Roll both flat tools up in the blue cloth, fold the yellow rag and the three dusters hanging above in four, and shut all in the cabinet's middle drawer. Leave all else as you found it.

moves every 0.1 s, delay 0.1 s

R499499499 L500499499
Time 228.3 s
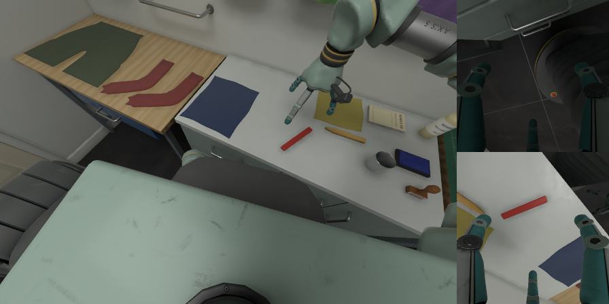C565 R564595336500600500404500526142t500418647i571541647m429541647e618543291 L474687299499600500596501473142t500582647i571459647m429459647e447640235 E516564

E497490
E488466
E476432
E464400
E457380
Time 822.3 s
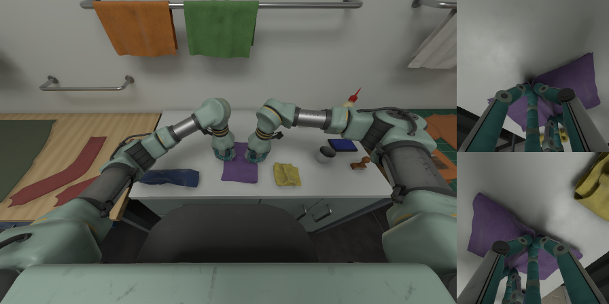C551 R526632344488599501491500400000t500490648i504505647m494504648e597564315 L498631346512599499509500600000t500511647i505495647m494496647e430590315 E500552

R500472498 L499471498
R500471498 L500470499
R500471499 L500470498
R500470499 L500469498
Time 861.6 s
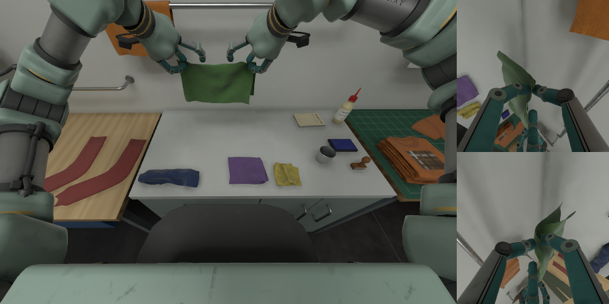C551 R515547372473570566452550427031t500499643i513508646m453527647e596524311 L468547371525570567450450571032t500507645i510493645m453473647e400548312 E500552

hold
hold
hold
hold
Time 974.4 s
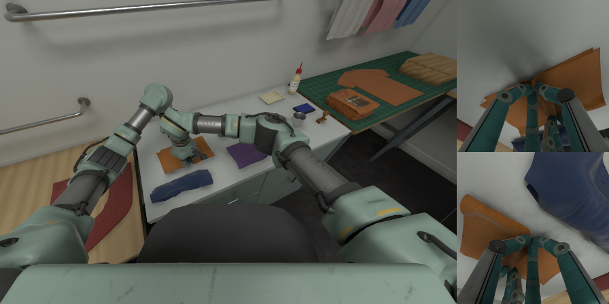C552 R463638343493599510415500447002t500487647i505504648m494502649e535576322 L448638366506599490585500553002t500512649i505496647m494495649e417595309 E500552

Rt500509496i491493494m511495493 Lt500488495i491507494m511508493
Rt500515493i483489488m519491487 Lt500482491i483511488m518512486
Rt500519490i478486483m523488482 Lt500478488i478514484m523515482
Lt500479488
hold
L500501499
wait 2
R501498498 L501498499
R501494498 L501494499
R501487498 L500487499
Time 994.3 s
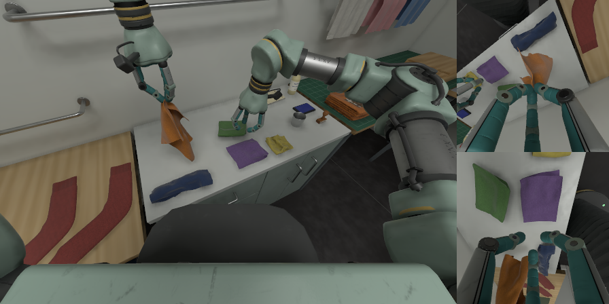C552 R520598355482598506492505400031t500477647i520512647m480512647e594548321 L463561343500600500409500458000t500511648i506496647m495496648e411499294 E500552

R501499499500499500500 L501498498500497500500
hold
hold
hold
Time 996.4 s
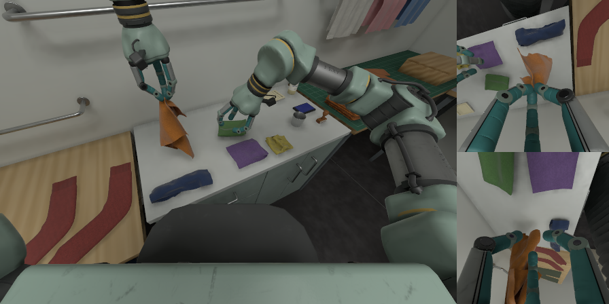C552 R506589348453587514482506402040t500472647i524514647m476514647e597556320 L461561345500600500427500432000t500511648i506496647m495496648e411500295 E500552

R476484487503505517500 L497498503500485500500e503502504
R476485487503505517500 L497498503500485500500e501505506
R476485487502505516500 L497499503500485500500
R476485487502505516500 L497499504500486500500
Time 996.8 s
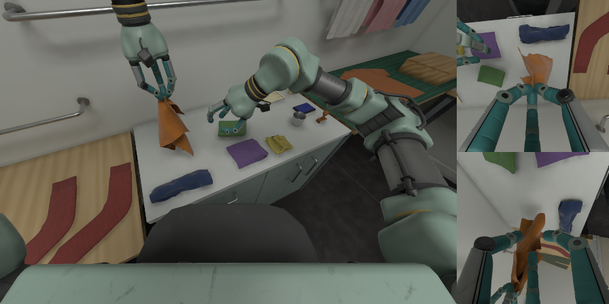C552 R496584344438575520474504404040t500472647i524514647m476514647e597564320 L460561347500600500441500419000t500511648i506496647m495496648e411500295 E500552

R476485487502505516500 L497499503500486500500
R478486488503505515500 L497499503500486500500e503502504
R480487488502505514500 L497498502500487500500
R484489490502504512500 L498498502500490500500e501506506
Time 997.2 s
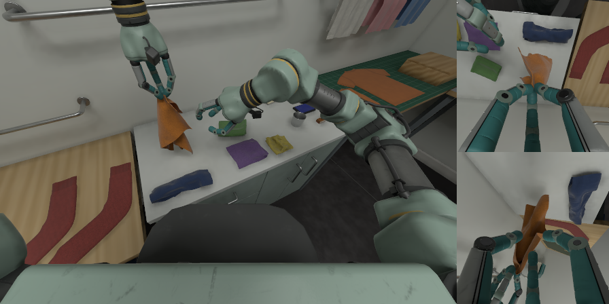C552 R489579341427563526468502405040t500472647i524514647m476514647e595571320 L459561348500600500455500411000t500511648i506496647m495496648e411500295 E500552

R488492493501503509500 L499498501500493500500
R493495496 L500499500
hold
R499498498
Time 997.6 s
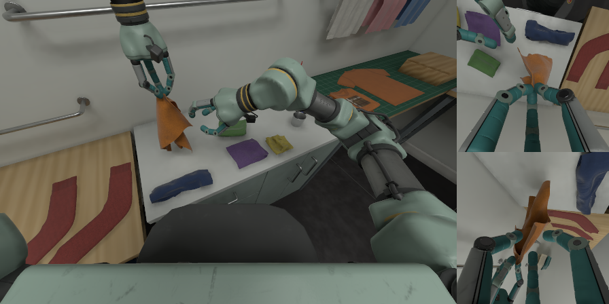C552 R486577339423557528465500406040t500472647i524514647m476514647e593574320 L459561349500600500460500408000t500511648i506496647m495496648e411501296 E500552

hold
hold
R497501500
R494504502501501500500
R490508504
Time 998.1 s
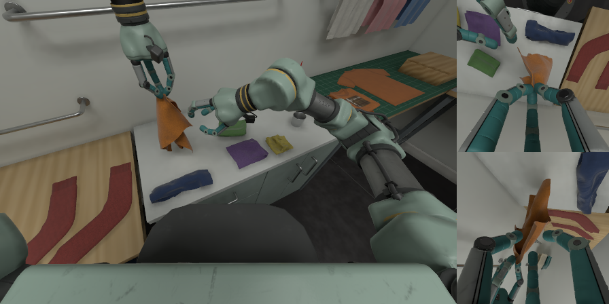C552 R485577340423557528465500406040t500472647i524514647m476514647e592575320 L459561349500600500460500408000t500511648i506496647m495496648e411501296 E500552

R487510505501502501500
R486510505
R485510505500503502500
R485510505
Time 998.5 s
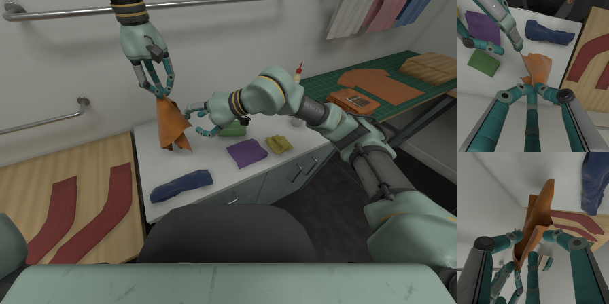C552 R480581342423556530463500407040t500472647i524514647m476514647e588578320 L459561349500600500460500408000t500511648i506496647m495496648e411501296 E500552

R485511506501503501500
R485511506501503501500
R485511506
R487509505501502501500
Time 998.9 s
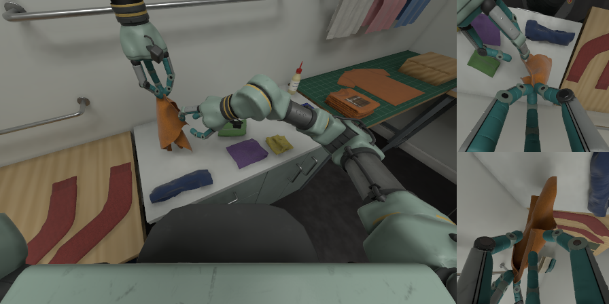C552 R475585344424555533460500408040t500472647i524514647m476514647e584581321 L459561349500600500460500408000t500511648i506496647m495496648e411501296 E500552

R490507503
R494504501500501501500
hold
hold
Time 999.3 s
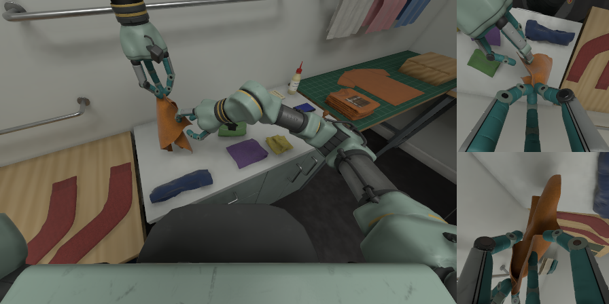C552 R472587345423555534459500409040t500472647i524514647m476514647e581583321 L459561349500600500460500408000t500511648i506496647m495496648e411501296 E500552

hold
hold
hold
R501498499
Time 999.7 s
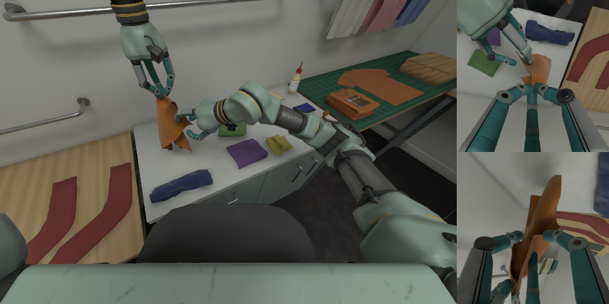C552 R472587345423555534459500409040t500472647i524514647m476514647e581583321 L459561349500600500460500408000t500511648i506496647m495496648e411501296 E500552

hold
hold
R502498498
hold
R501498498
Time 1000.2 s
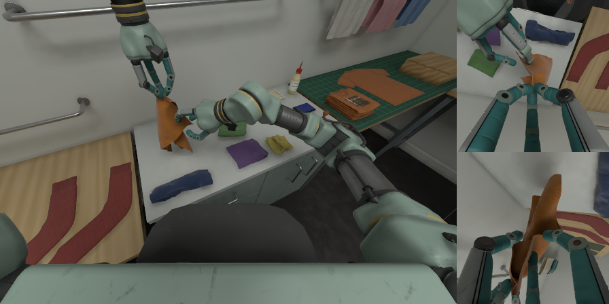C552 R472587345423555534459500409040t500472647i524514647m476514647e581583321 L459561349500600500460500408000t500511648i506496647m495496648e411501296 E500552

hold
hold
hold
hold
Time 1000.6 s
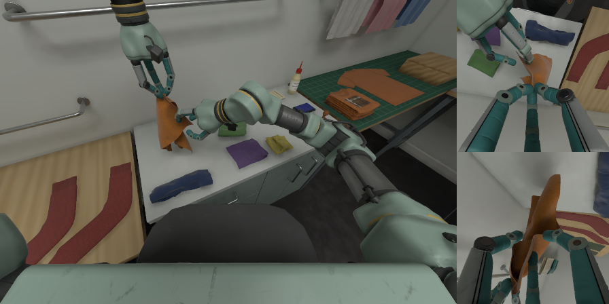C552 R473587345423555534459500409040t500472647i524514647m476514647e581583321 L459561349500600500460500408000t500511648i506496647m495496648e411501296 E500552

hold
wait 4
Rt500502500i498499500m503499500
Rt500505500i495497500m505497500
Rt500505500m505497500
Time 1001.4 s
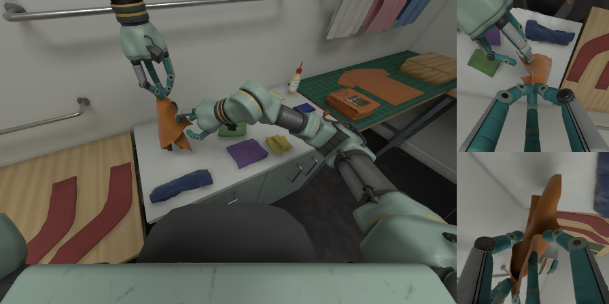C552 R472587345423555534459500409035t500474647i522513647m478513647e581583321 L459561349500600500460500408000t500511648i506496647m495496648e411501296 E500552

Rt500505500i495497500m505497500
Rt500505500i495497500m506497500
Rt500505500i495497500m506497500
Rt500505500i495497499m506497499
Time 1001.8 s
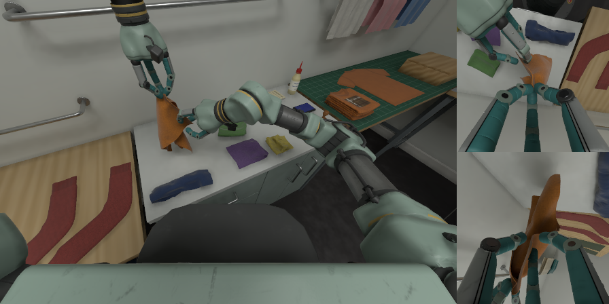C552 R472587345423555534459500409023t500480647i517510647m484510647e581583321 L459561349500600500460500408000t500511648i506496647m495496648e411501296 E500552

Rt500505500i494497499m506496499
Rt500505500i495497500m505497500
Rt500505500i496498500m504497500
Rt500505500i496498500m505497500
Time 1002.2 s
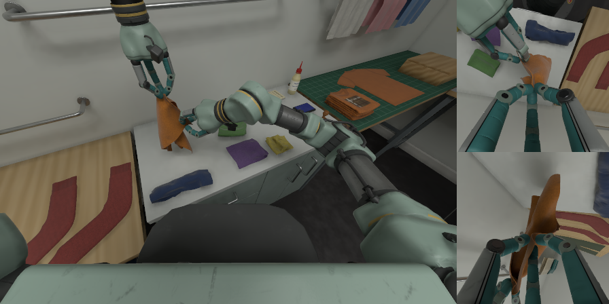C552 R472587345423555534459500409008t500487647i511506647m490506647e581583321 L459561349500600500460500408000t500511648i506496647m495496648e411501296 E500552

Rt500505500i495497500m505497500
Rt500505500m505497500
Rt500506500i495497500m506496499
Rt500504499i494496499m507495498
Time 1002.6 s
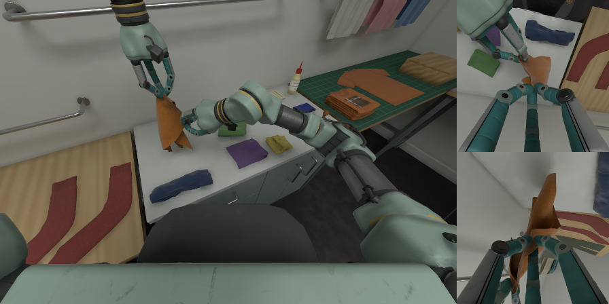C552 R472587345423555534459500409003t500490649i508505648m493505649e581583321 L459561349500600500460500408000t500511648i506496647m495496648e411501296 E500552

Rt500503498i493495498m504497497
Rt500509496i492494495m510494494
Rt500516493i486490490m517489489
Rt500522489i479487484m524485483
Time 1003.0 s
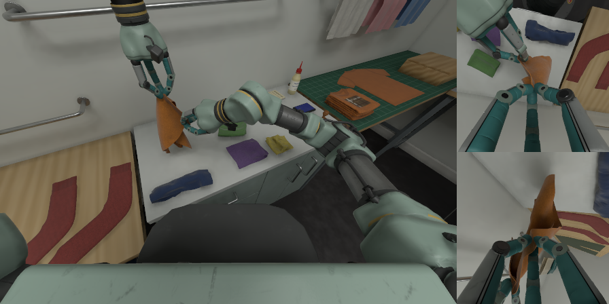C552 R472587345423555534459500409000t500490649i505505648m494505649e581583321 L459561349500600500460500408000t500511648i506496647m495496648e411501296 E500552

Rt500522487i478486482m525484481
hold
Rt500521488
Ri479486483
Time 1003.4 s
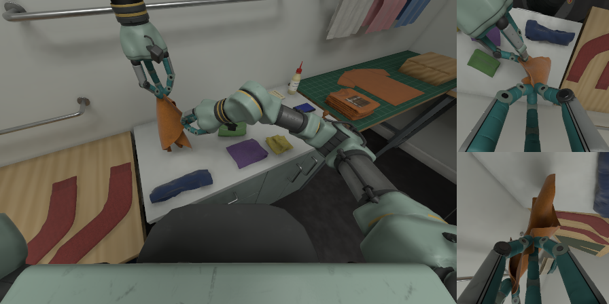C552 R472587345423555534459500409000t500492648i504505648m494505649e581583321 L459561349500600500460500408000t500511648i506496647m495496648e411501296 E500552

hold
hold
hold
hold
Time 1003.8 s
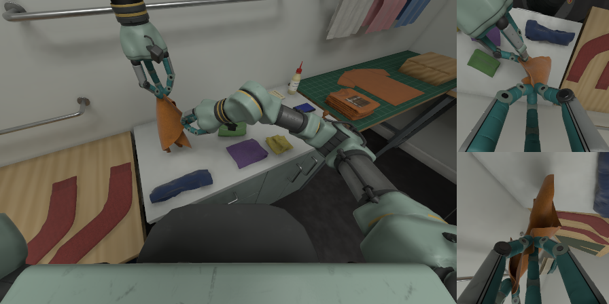C552 R472587345423555534459500409000t500492648i504505648m494505649e581583321 L459561349500600500460500408000t500511648i506496647m495496648e411501296 E500552

hold
hold
hold
hold
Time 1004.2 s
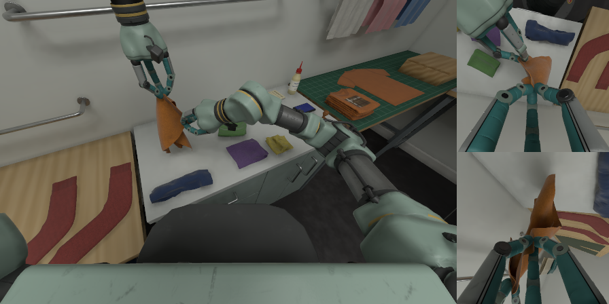C552 R472587345423555534459500409000t500492648i504505648m494505649e581583321 L459561349500600500460500408000t500511648i506496647m495496648e411501296 E500552

hold
hold
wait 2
R501498499 L500498499
R501494499e499497499 L500494499e501499504
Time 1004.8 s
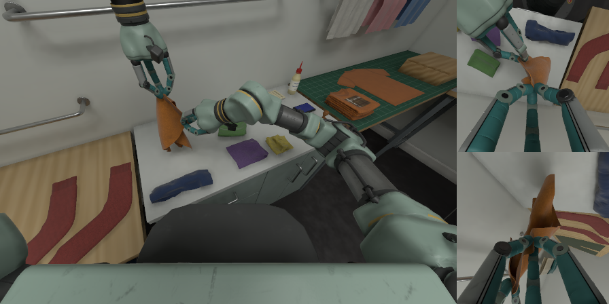C552 R472587345423555534459500409000t500492648i504505648m494505649e581583321 L459561349500600500460500408000t500511648i506496647m495496648e411501296 E500552

R501486499e499490499 L500486499e501492504
R500477499e499481500 L501477498e502483504
R500469498e499474501 L501469498e503476503
R501468498e499471501 L501467498e504473503
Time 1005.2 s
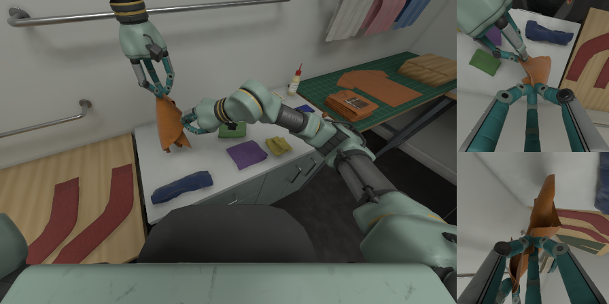C552 R467580344423554534459500409000t500492648i504505648m494505649e576577319 L453554348500600500460500408000t500511648i506496647m495496648e405495295 E500552

R501469498e500472500 L501468498e504473503
R501472499e500473500 L501471499e503474503
R501473499e500474500 L501472499e503475504
R501473499e500475499 L501472499e502475504
